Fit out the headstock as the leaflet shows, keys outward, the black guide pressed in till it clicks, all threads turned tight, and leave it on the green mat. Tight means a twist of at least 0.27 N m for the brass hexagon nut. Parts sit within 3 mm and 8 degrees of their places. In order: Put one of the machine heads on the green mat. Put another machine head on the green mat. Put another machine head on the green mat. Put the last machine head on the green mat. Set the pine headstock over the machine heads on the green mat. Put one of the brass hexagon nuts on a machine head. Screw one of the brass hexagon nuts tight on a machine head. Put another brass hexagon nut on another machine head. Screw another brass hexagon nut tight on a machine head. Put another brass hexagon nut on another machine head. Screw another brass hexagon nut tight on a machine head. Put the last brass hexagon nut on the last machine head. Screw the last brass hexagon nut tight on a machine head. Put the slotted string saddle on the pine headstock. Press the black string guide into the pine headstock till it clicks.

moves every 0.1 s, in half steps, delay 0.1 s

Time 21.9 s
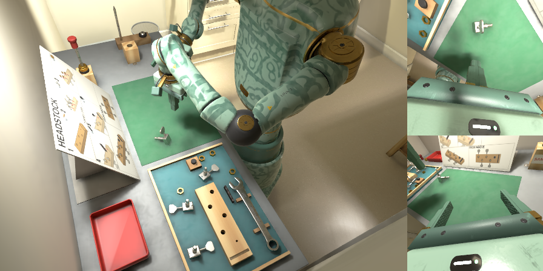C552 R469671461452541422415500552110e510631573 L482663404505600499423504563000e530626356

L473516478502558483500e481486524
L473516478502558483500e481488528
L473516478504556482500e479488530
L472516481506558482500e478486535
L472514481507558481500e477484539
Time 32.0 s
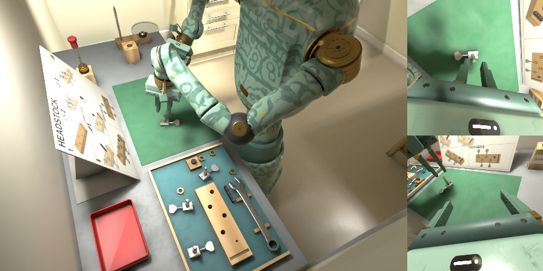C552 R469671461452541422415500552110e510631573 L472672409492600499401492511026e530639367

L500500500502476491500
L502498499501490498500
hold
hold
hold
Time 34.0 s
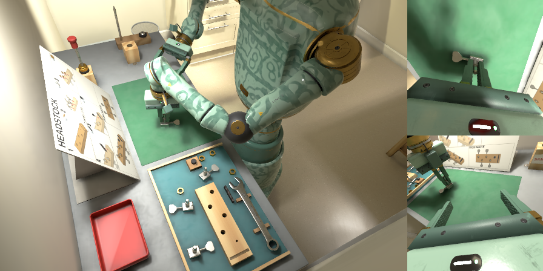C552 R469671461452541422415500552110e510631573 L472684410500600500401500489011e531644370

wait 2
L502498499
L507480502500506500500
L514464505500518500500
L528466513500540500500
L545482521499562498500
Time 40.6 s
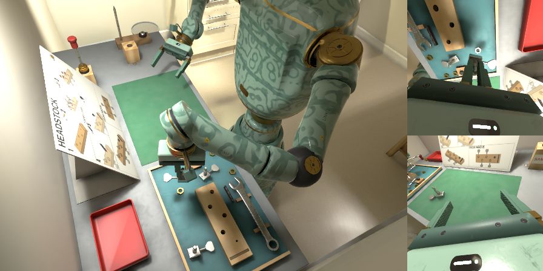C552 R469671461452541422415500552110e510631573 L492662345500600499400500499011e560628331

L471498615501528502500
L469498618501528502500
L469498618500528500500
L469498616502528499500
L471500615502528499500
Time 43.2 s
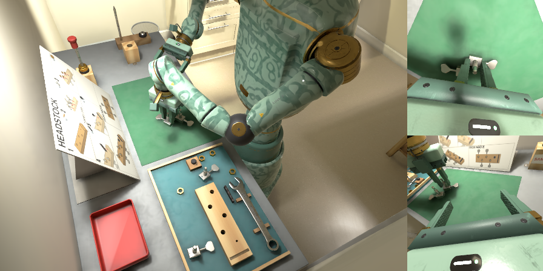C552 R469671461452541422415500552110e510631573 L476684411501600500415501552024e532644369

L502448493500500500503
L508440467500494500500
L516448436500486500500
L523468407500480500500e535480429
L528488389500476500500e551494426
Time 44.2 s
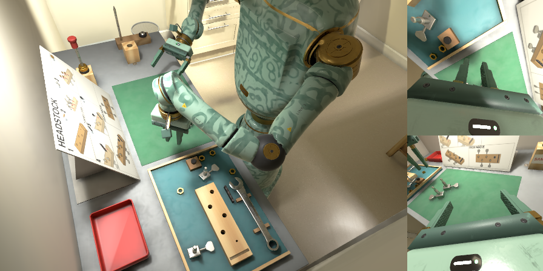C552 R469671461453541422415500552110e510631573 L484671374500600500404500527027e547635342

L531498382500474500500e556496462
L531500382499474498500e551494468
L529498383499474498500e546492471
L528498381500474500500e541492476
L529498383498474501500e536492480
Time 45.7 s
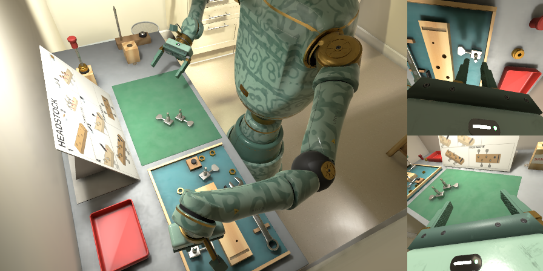C552 R469671461452541422415500552110e510631573 L503671297500600500405500470027e567628327

L498520501500494500500
L498540499500490500500
L498550499
L500550500
L500534500
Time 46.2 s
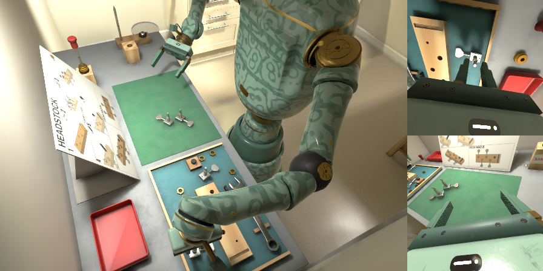C552 R469671461452541422415500552110e510631573 L502678297500600500406500466027e567631328

L500516500498500501473
hold
hold
hold
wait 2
L501496502
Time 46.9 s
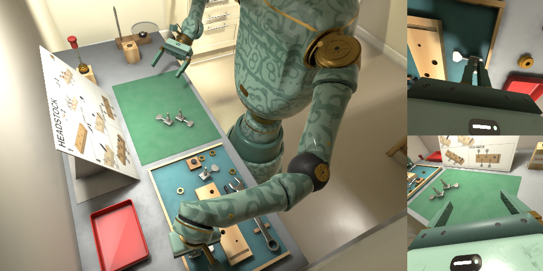C552 R469671461452541422415500552110e510631573 L502682297500600500406500465011e567633329

L501472502
L501440502
L500412506
L496402522502504499500
L485428560502516499500
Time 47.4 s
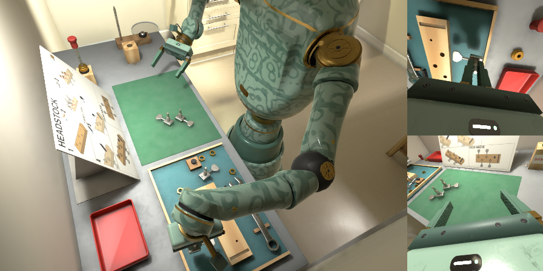C552 R469671461452541422415500552110e510631573 L502672298500600499406499466011e567629327

L474464598499526498500
L469492618499530498500
L467498625502532499500
L467500625504532499500e469512517
L467500625502532499500e458512522
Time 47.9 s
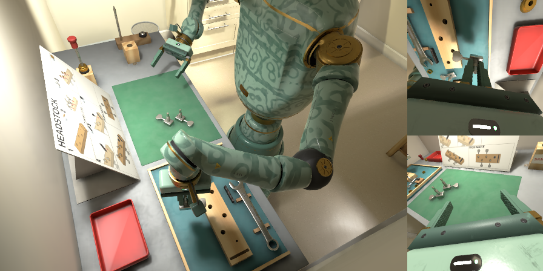C552 R469671461452541422415500552110e510631573 L495662325500600499401500489011e565626327

L467500625502532499500e453508525
L467498625502530499500e448504530
L467498625502530499500e443504536
L467500625500532500500e439504541
L467500623500532500500e438504546
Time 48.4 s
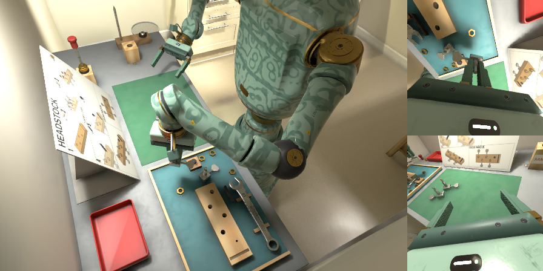C552 R469671461452541422415500552110e510631572 L486662357500600500402500518011e553628334

L469500622500532500500
L469498622502532499500e436490554
L468502618502530501500e439492560
L472520603501526502500e453514564
L477544585501522502500
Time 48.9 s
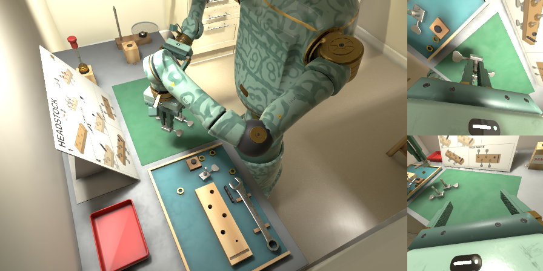C552 R469671461452541422415500552110e510631573 L477663389500600500411500545011e536627348

L487564553
L496576522500504500500
L501572502500502500500
L501558498
L501532498
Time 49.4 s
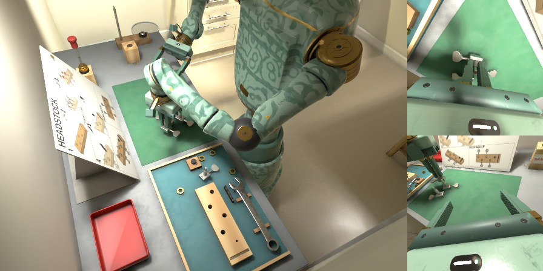C552 R469671461452541422415500552110e510631572 L475678399501600500415501552011e534639360

hold
hold
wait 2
L504504501
L508510500
L506508500
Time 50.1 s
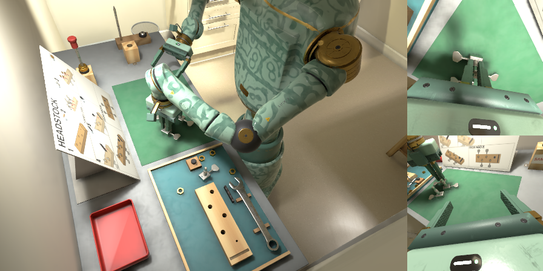C552 R469671461452541422415500552110e510631573 L475683399500600500415500552011e535642361

L504506501500500500513
hold
L500502500
hold
L500494500
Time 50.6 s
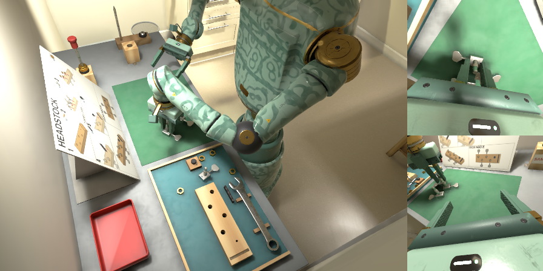C552 R469671461452541422415500552110e510631572 L476684399500600500415500552024e536643361

L502470499e494488493
L505446497500504500500e490472484
L515438479500524500503e502468468
L530448459500548500500
L545470442502568499500e536484441
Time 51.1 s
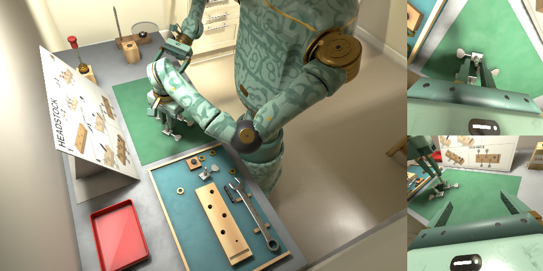C552 R469671461453541422415500552110e510631573 L477675397500600500418500558028e535639358

L550488433501580498500e549494437
L552498430499584498500e556496439
L552498432499582498500
L554498432499582498500e563502450
L554498430499584498500e567502455
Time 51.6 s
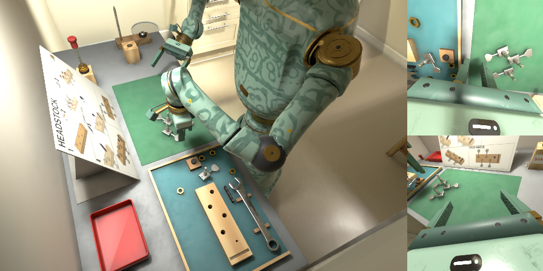C552 R469671461453541422415500552110e510631573 L488671382499600500467500594027e548637342

L554500430501584498500e567498457
L554500430501584498500e569500463
L552500432500582500500e570500467
L547498438500576500500e563496473
L538498448499562498500
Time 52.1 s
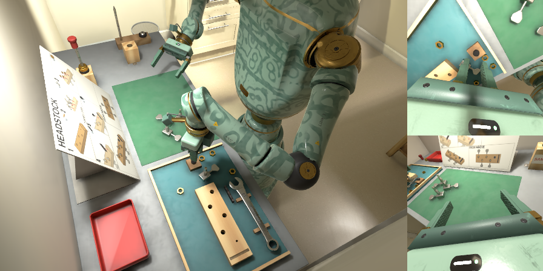C552 R469671461453541422415500552110e510631573 L502671364500600500542500591027e566637332

L528498466499544498500
L514500482500522500500
hold
L500498500
hold
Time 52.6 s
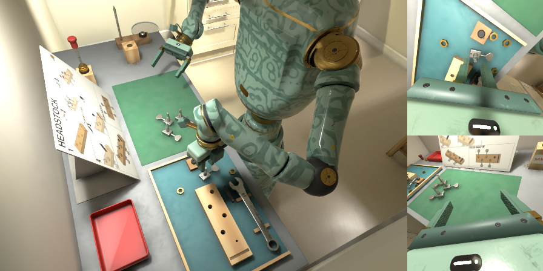C552 R469671461452541422415500552110e510631573 L509671354499600501575500567027e574638329

L501502502
L501520502499500498500
L501540502498502499500
L501550502
L501548502
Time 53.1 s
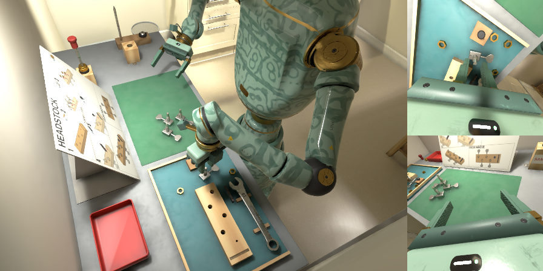C552 R469671461452541422415500552110e510631573 L509674354500600500575500566027e574640330

L501532502
L502516499500500500473
hold
hold
hold
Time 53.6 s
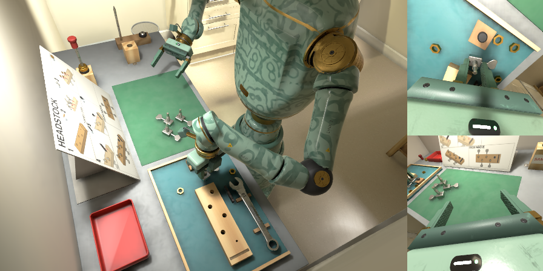C552 R469671461452541422415500552110e510631573 L509682354500600500575500566027e576646333

hold
hold
hold
hold
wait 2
L500494500
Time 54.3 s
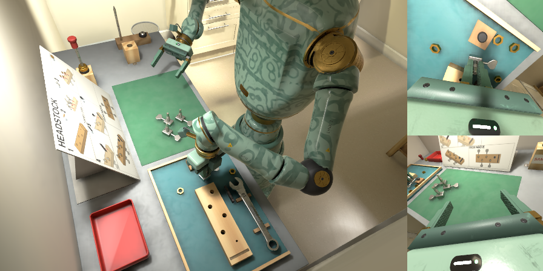C552 R469671461452541422415500552110e510631573 L509682354500600500575500566011e576646333

L500472500
L501446502
L499418502500496500500
L492406508500490500500
L471426524500466500500
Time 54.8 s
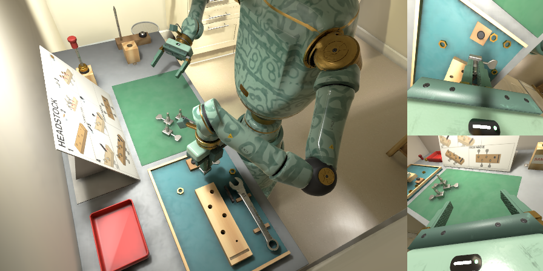C552 R469671461452541422415500552110e510631573 L509670355500600499574501568011e574638329

L451460542500442500500
L439484551500428500500e427476522
L436494556501424502500
L436498556501424502500
L436498556499424502500
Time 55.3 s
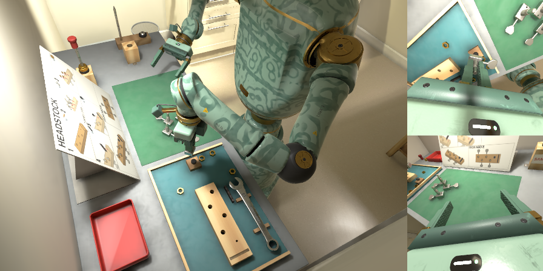C552 R469671461452541422415500552110e510631573 L495662367501600500526500597011e557626331

L438498556499424502500
L436500556499422502500
L436500556501422502500
L436498556501424504500e441482551
L436498556499424504500e445486556
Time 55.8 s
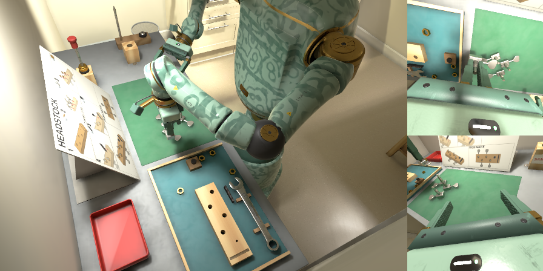C552 R469671461452541422415500552110e510631573 L479662381502600500458501591011e540620342

L438504556499424502500
L446524547499436502500
L460550536501452502500
L479568520501472502500
L492574508
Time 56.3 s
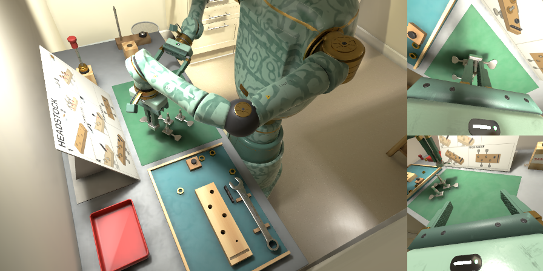C552 R469671461452541422415500552110e510631572 L465669393501600500416501554011e528618357

L499568502501498502500
L502554499
L502530499
hold
hold
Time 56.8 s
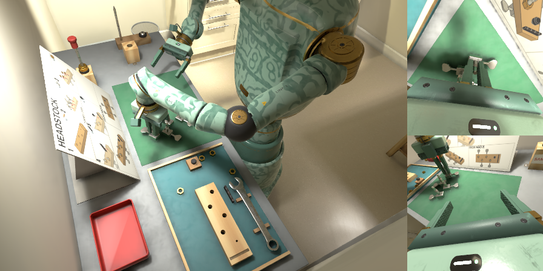C552 R469671461452541422415500552110e510631573 L465682393501600499415501552011e528627360

hold
L502504501500504500500
L505510503500506500500
L505510503
L502506499500502500513
hold
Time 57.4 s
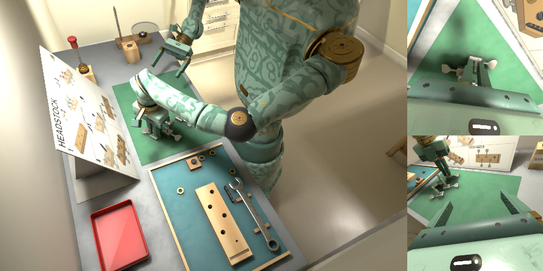C552 R469671461452541422415500552110e510631573 L465684394501600500416501554011e529628360

L500500500
hold
L500494500
L502472499
L505448497500498500540
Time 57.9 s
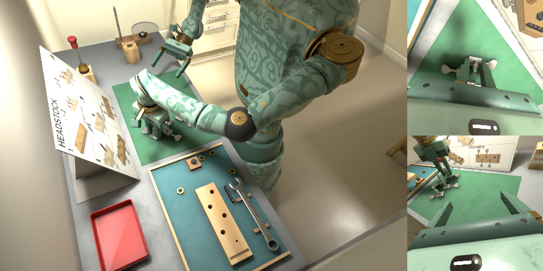C552 R469671461452541422415500552110e510631573 L465684394501600500416501555024e529628360

L520440474500488500540
L540450448500478500540
L560470424500470500516
L569490411502464499500
L574502406502460499500
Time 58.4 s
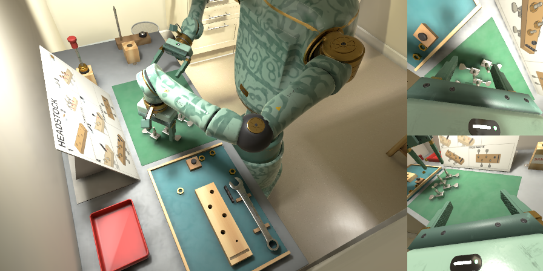C552 R469671461453541422415500552110e510631573 L472672384500600499410500543076e535621348

L574504406501458498500
L575502408499460498500
L574502406499460498500
L574502406500460500500
L574502406502460499500
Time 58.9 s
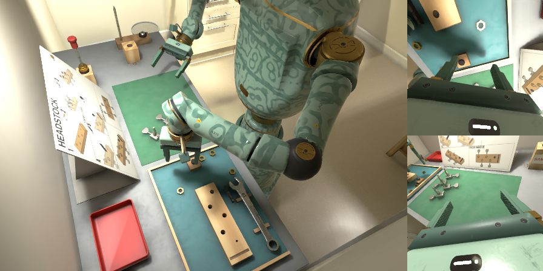C552 R469671461453541422415500552110e510631573 L493672357499600499400500504076e557619329

L573502408501460498500
L573502408499460498500
L571502409500462500500
L566502416500464500500
L553502434499472498500
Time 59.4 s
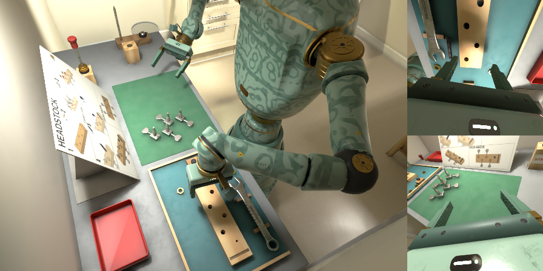C552 R469671461453541422415500552110e510631573 L510673335499600500404499471076e582616321

L535500453499480498500
L517498477500490500500
hold
L502500499
hold
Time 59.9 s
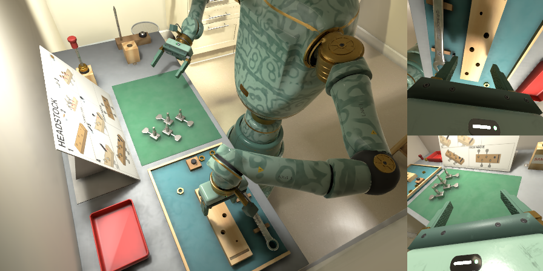C552 R469671461452541422415500552110e510631573 L518673324499600500410500456076e591614320

L501504502
L499522502
L499544504
L499556502499502498500
L500556500
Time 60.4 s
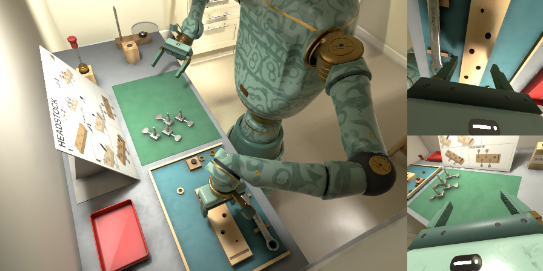C552 R469671461452541422415500552110e510631573 L518680324500600500410500457076e590616320

L500538500
L501518502501500502460
L501504502501500502460
L502500499500500500460
L500500500500500500490
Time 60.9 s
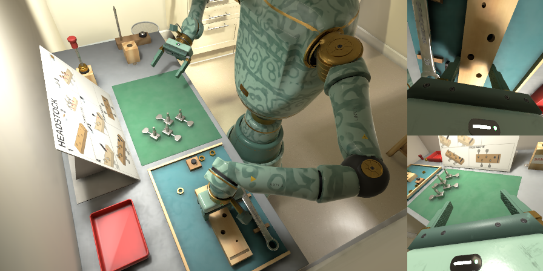C552 R469671461452541422415500552110e510631573 L518687324500600500410500457063e589620321

L500500500498500501490
L500500500498500501490
L500496500
L500472500
L501442502500498500500
L495418512500490500500
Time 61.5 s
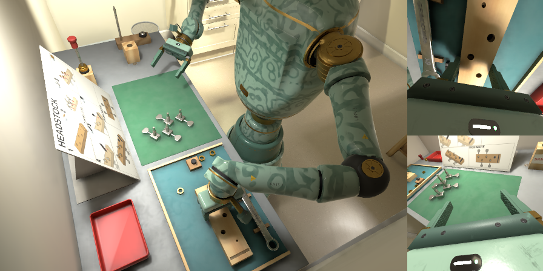C552 R469671461452541422415500552110e510631573 L518685324500600500410500457063e589619320

L486412526500480500500
L473438553500462500500
L461474577501442498500
L453494589501432498500
L452498590500432500500
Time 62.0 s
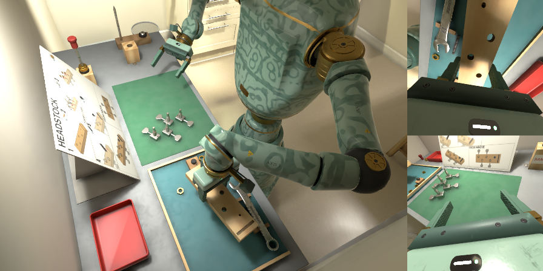C552 R469671461452541422415500552110e510631573 L513669335500600500425500434063e584613320

L454498591498432501500
L454498591500432500500
L453498589501432502500
L453498589501432502500
L453496589500432500500
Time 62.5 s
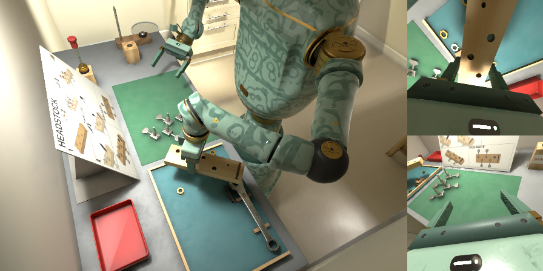C552 R469671461452541422415500552110e510631572 L500669359500600500478500402063e564612325

L453496589500430500500
L453498589501430502500
L453498589501430502500
L453498589501432502500
L453498589501432502500
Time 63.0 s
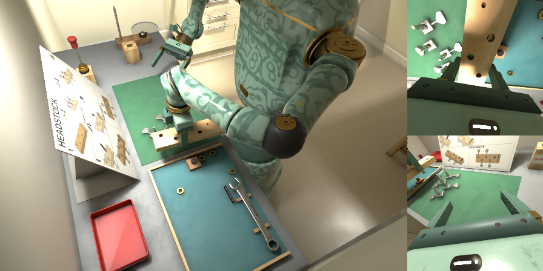C552 R469671461452541422415500552110e510631572 L489669380500600500535500406063e543607337

L453500587501434502500
L458502582501438502500
L470514558501456502500
L484526533501474502500
L493522514
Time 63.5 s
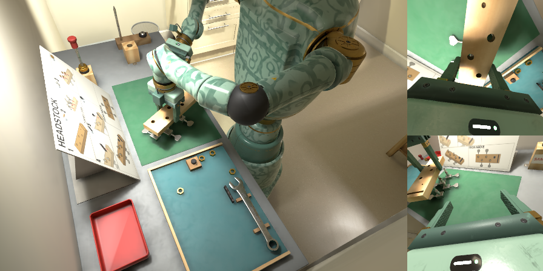C552 R469671461452541422415500552110e510631572 L477670403500600499582499443063e528603354

hold
L502498499500500500500
L502498499
hold
L499500498502500499500
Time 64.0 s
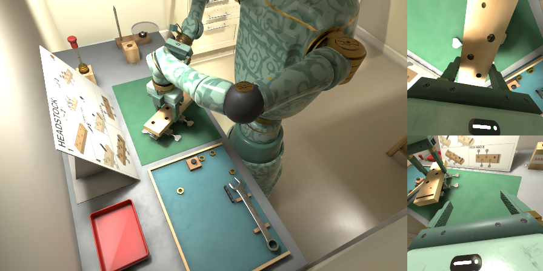C552 R469671461452541422415500552110e510631573 L476673405500600500585500448063e527604355

L499500496
L501504496502502499500
L501508498
L502508499
L501508502
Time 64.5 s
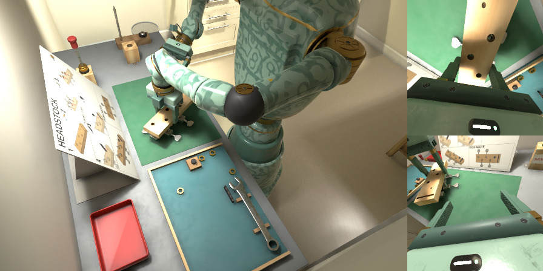C552 R469671461452541422415500552110e510631573 L476674405500600501585500447063e527606355

L501510502
L502510499
L502510499
L502508499
L501508502
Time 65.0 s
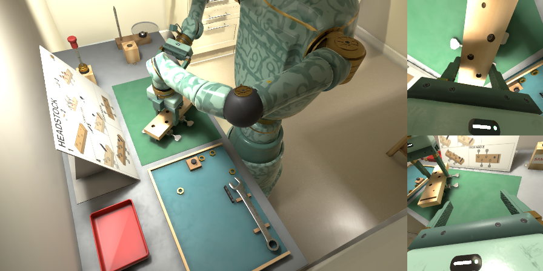C552 R469671461452541422415500552110e510631573 L476677405500600501585500447063e527607355

L500508500
L500508500
L502508499
hold
hold
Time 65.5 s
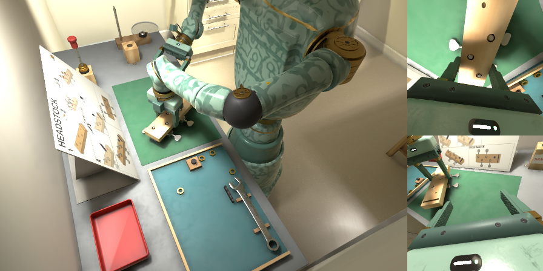C552 R469671461452541422415500552110e510631573 L476680405500600501585500447063e527609355

hold
hold
hold
L501498502
L501500502
L500500500
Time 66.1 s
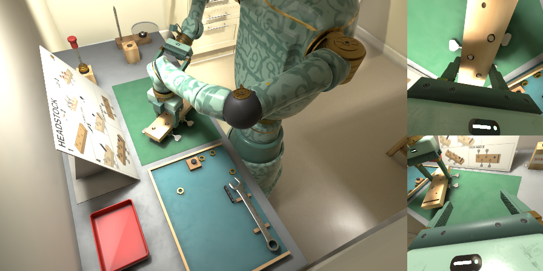C552 R469671461452541422415500552110e510631573 L476680405500600501585500447063e527609355

L499500498
L498500499
L499500502
L501500502
L504500499
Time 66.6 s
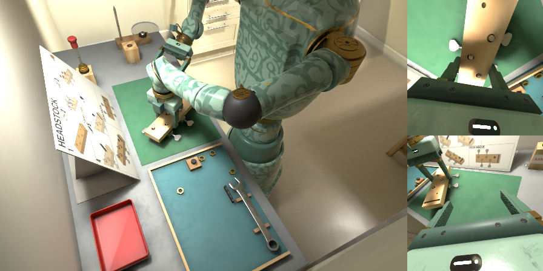C552 R469671461452541422415500552110e510631573 L475680405500600501585500447063e527610356

L503500497
L501500498
L500500500
L499500502
L499500502
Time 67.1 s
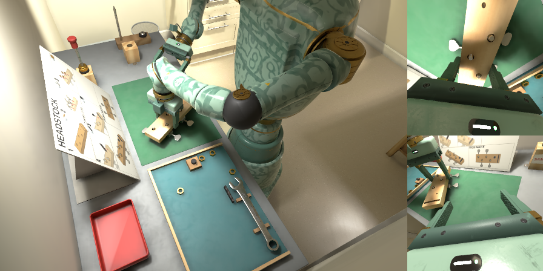C552 R469671461452541422415500552110e510631573 L475681405500600501585500447063e527610355

L498500501
L502500499
L504500501
L502504499
L500508500
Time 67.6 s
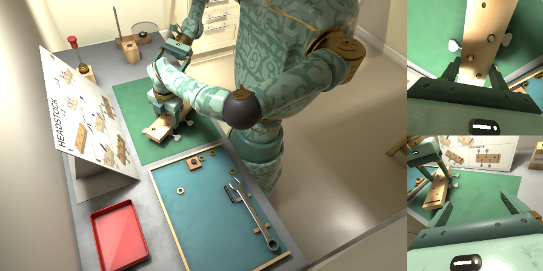C552 R469671461452541422415500552110e510631573 L476681405500600501585500447063e527610356

L500508500
L500508500
L500508500
L500506500
L502504499
